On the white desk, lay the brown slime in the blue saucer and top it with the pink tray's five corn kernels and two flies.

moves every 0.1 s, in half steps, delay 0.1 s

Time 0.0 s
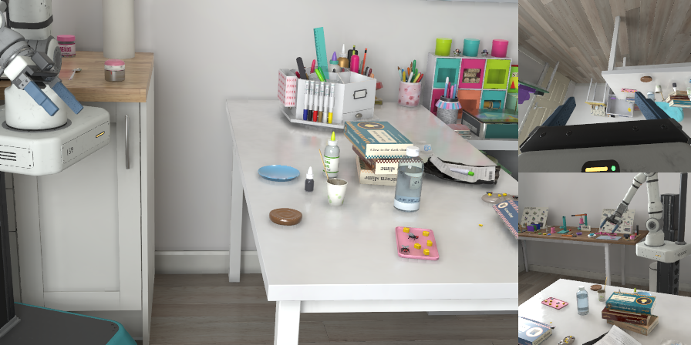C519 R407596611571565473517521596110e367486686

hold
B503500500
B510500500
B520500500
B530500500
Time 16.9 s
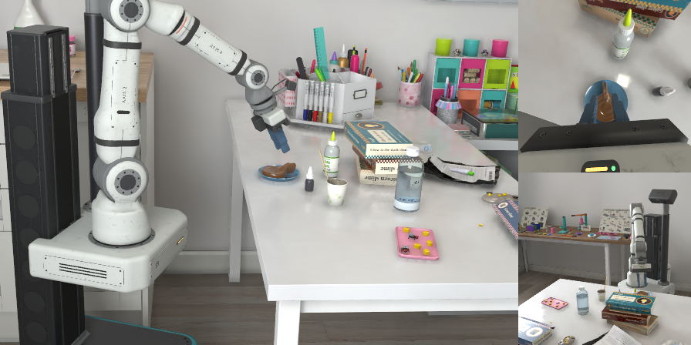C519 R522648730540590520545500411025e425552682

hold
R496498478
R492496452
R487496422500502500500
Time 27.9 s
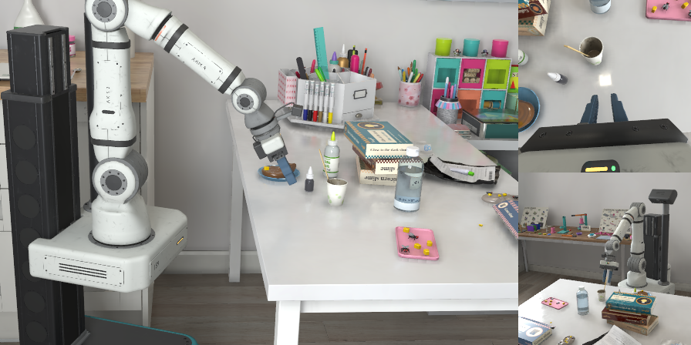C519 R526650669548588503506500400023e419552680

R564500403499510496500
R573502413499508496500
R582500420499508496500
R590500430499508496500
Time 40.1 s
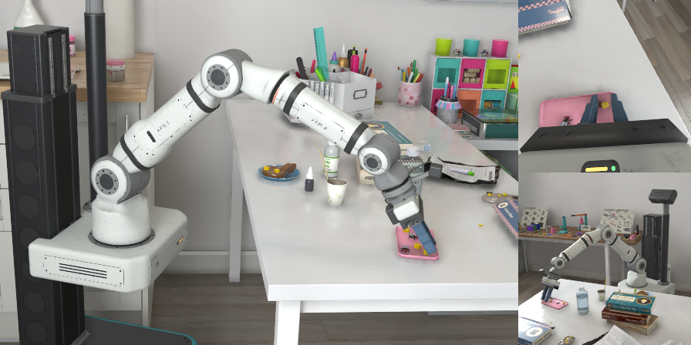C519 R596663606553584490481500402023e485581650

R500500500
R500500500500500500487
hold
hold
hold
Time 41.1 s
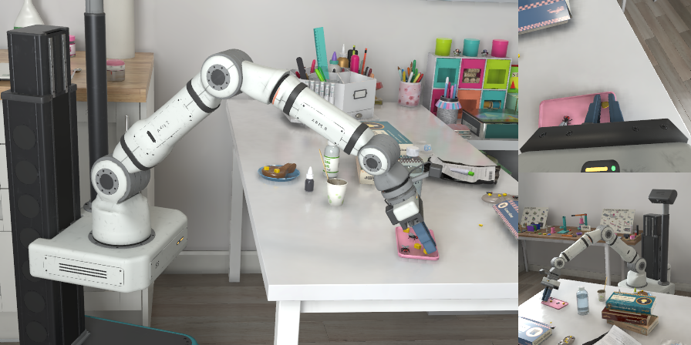C519 R596662606553584490481500402014e485581650

R467436522
R441448538
R419472552501500502500
R407494560
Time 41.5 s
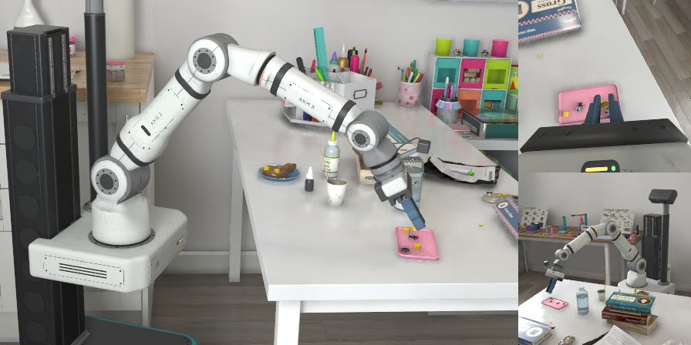C519 R585651613554584490481500402014e474570656

R402500564501498504500
R402502564501496504500
R402500564501496504500
R404502564501496504500
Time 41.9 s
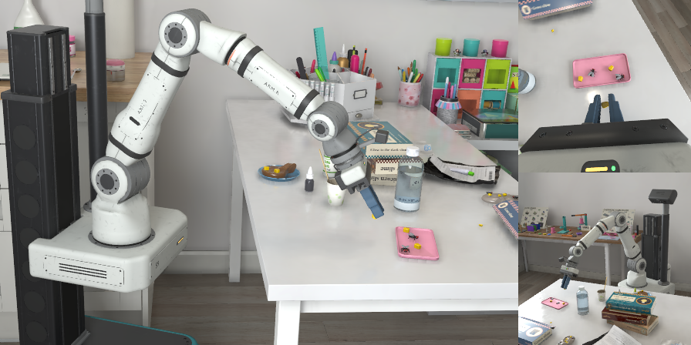C519 R568651625553584491483500402014e461562662

R404500565501496504500
R405502567502496506500
R407500573
R413502577500496506500
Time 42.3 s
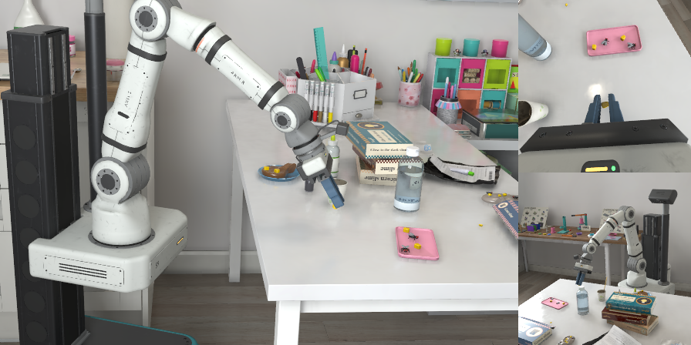C519 R548651638551586492485500401014e444555671

R419500584
R427500589502496506500
R434500595502496506500
R445502602501496504500
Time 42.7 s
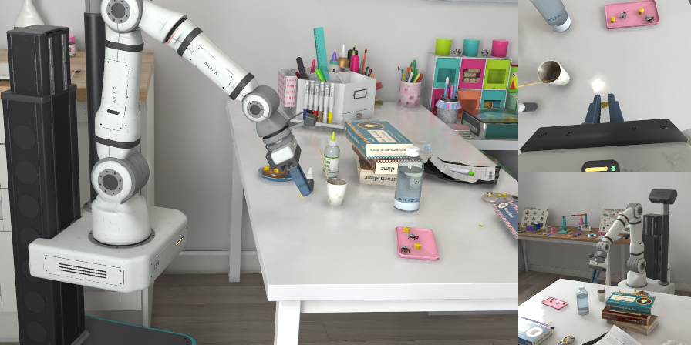C519 R531651656549587493487500401014e427552678

R455502607501496504500
R467500611501496504500
R478500614502496506500
R484500618
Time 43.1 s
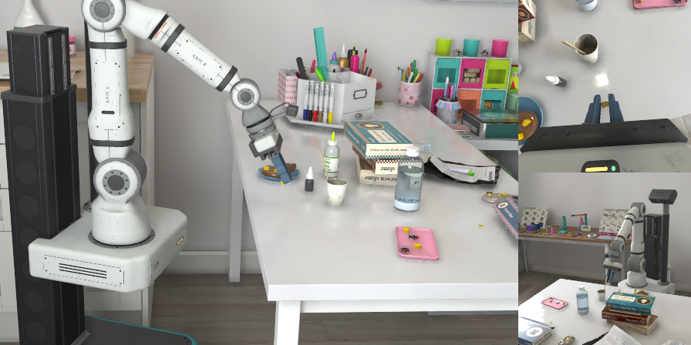C519 R522651677547588494490499401014e415552680

R487500619503496503500
R489502618503496503500
R490506616501496504500
R490510610
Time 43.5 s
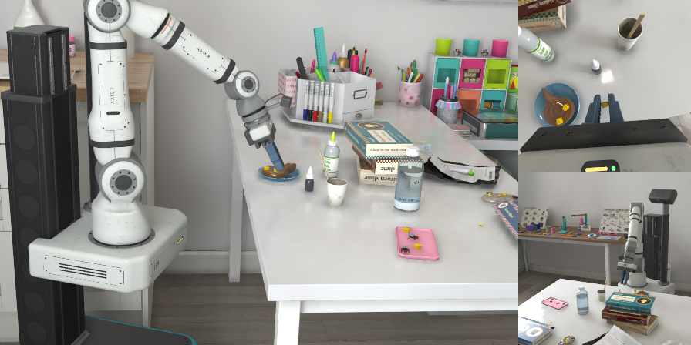C519 R519651701545589496492500400014e415552678

R490512597
R493512577503498501500
R497510558
R498506537
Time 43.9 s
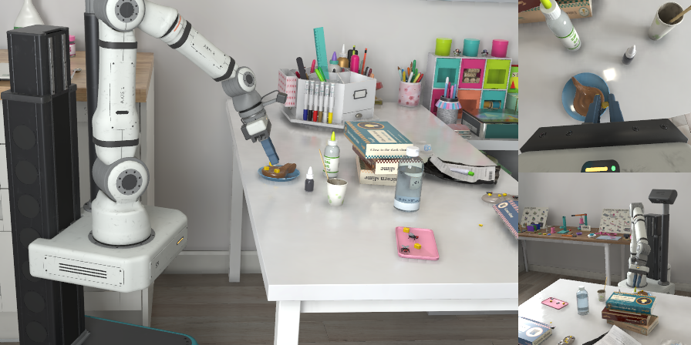C519 R517654719544590497493500400014e422552680

R500504517
hold
hold
hold
R501508502500502500500
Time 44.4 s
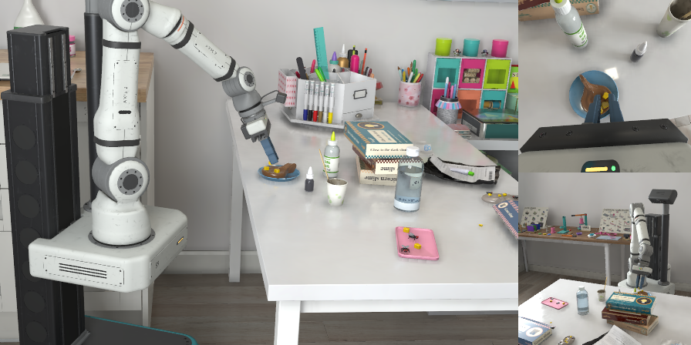C519 R517655722544590497493500400014e424552682

R501518502
R501524502
R500520500
R499514498
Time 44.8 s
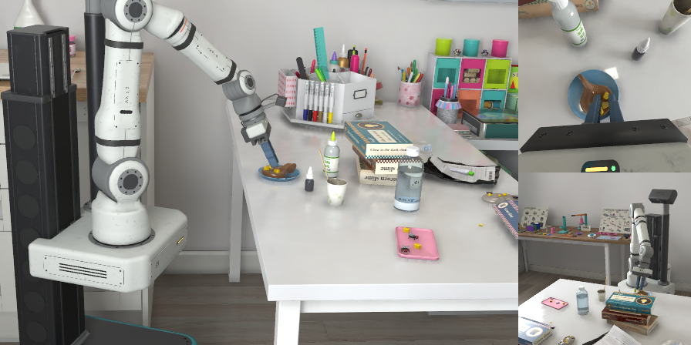C519 R517658723544590497493500400014e426552683

R500510500500500500510
R500504500500500500504
hold
hold
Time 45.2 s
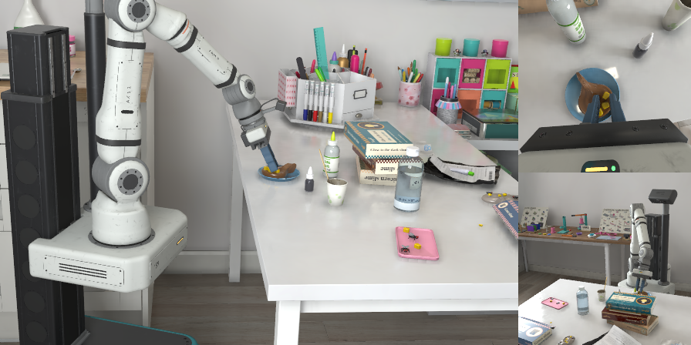C519 R517660723544590497493500400022e427552684

R500496500
R499478498
R501458491
R505454460
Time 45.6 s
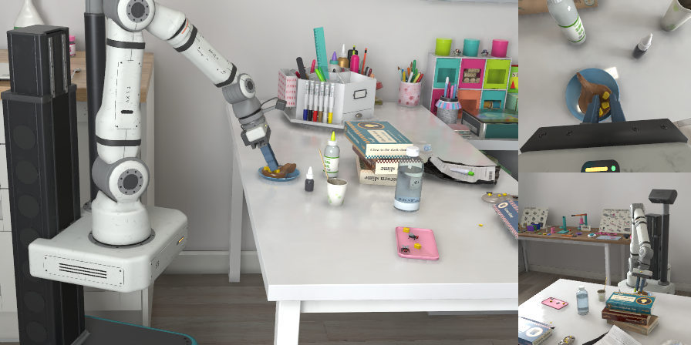C519 R517658722544590497493500400018e426552683

R510464425
R511480399500498500500
R512492390499496498506
R515500385
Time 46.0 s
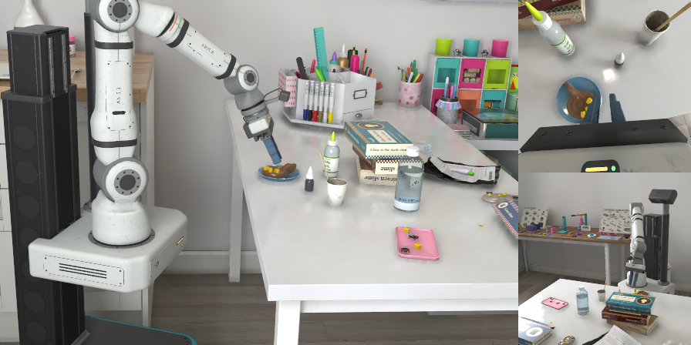C519 R518651709544590497493501400018e418552679

R515500385499496496500
R516500384499494496500
R518498383499494496500
R525500385499494496500
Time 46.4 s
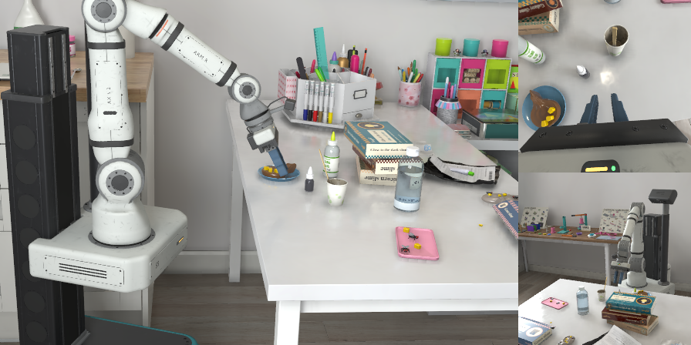C519 R522651686546589499497501400024e414552679

R530500388499494496500
R539500389499494496500
R549500392499494496500
R560500398499494496500
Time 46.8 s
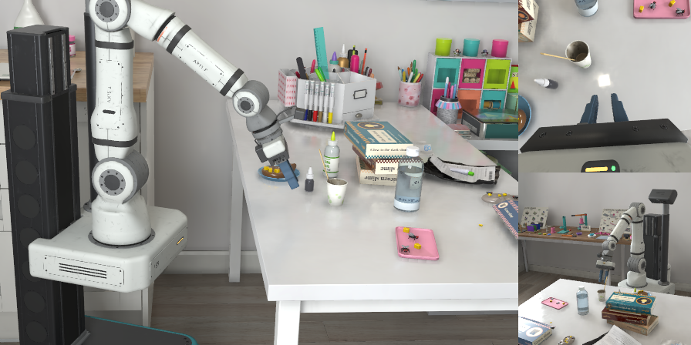C519 R528650663548588502502501400024e421552680

R569500406498494494500
R578500415498494494500
R587500421499494496500
R594500429499494496500
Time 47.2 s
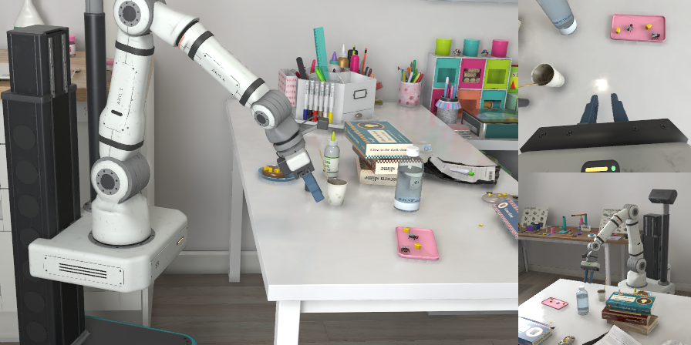C519 R541650644551586504506501400024e437553673

R598500436499494496500
R600500441499494496500
R603502443499494496500
R601506443501494496500
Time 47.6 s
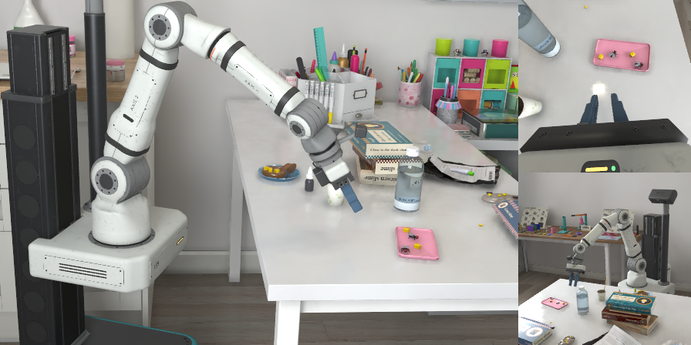C519 R561650630552585506511500401024e455559663

R596512443501496496500
R586516449499498496500
R572518458499498496500
R555516470
